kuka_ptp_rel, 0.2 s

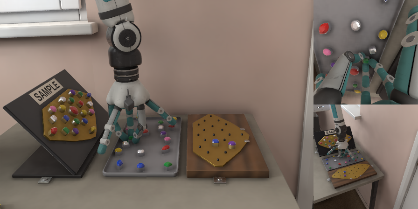R joints -25 55 111 2 14 -113, 467 189 760, 0 1 -100, -72 70 0, 14, tips 0 -15 148, 112 -37 129, 9 12 148, -9 12 148, -113 -37 129. Torso joints 758. Base. Camera 598 -587 1100, -8 95 -31, 100 6 -5

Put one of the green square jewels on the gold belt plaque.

PTP_REL {A1 -0.01, A2 -0.10, A3 0.02, A4 0.01, A5 0.10, A6 0.00}
GRIP(0.0)
SET_thumb({thumb_x 0.0, thumb_y 2.5, thumb_z -3.1})
SET_index({index_x -2.9, index_y 1.1, index_z 2.9})
SET_middle({middle_x -1.8, middle_y -1.6, middle_z -3.3})
SET_ring({ring_x 2.0, ring_y -2.8, ring_z -2.8})
SET_little({little_x 3.4, little_y 1.6, little_z 2.9})
